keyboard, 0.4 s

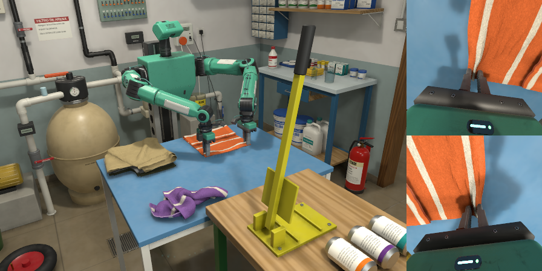R -21 750 1466, 0 100 0, 47 0 -88, 15. L 195 751 1572, 1 100 0, -48 1 88, 15. Base. Camera 1586, -2 41 91, 100 5 0

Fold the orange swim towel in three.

R> x6 L> x6
